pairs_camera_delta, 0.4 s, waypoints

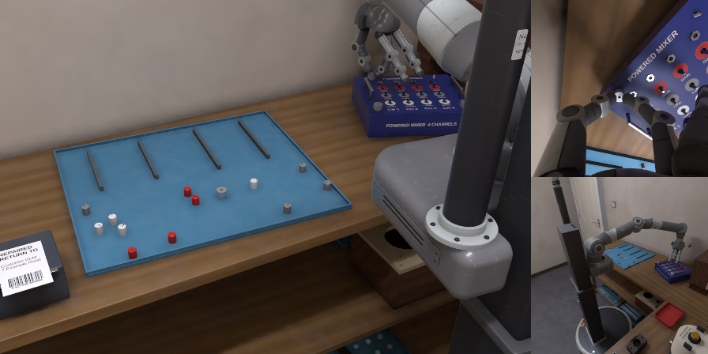R 285 -292 1631, 2 85 52, 68 37 -63, 9, tips 0 -17 175, 30 125 157, 0 15 178, -30 124 157. Base. Camera 1549, 0 -84 -55

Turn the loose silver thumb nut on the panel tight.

position x=-2 y=-4 z=-4 rotation rx=+0.0 ry=-18.9 rz=-12.4 grip=-1 thumb thumb_x=+0 thumb_y=+1 thumb_z=+0 index index_x=+0 index_y=+0 index_z=+0 middle middle_x=+0 middle_y=-1 middle_z=+1 ring ring_x=+0 ring_y=+0 ring_z=+0 | base forward=+0 left=+0 turn_left=+0.0
